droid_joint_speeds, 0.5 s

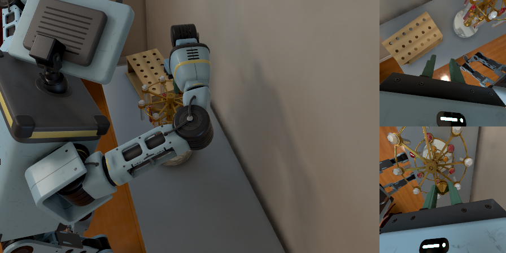R joints 135 16 -83 83 106 -104 -12, 502 -44 349, 0 -1 -100, 99 -13 0, 28. L joints -19 102 71 122 114 -80 -6, 424 309 344, 28 -34 -90, -79 -62 0, 33. Torso joints 404. Base. Camera -11 -860 1220, 38 56 -74, 85 -52 5

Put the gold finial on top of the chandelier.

[-0.03, -0.15, -0.02, 0.02, 0.00, 0.08, -0.13, 1.00, 0.00, 0.00, 0.00, 0.00, 0.00, 0.00, 0.00, 0.70, 0.000, 0.000, 0.000, 0.000]
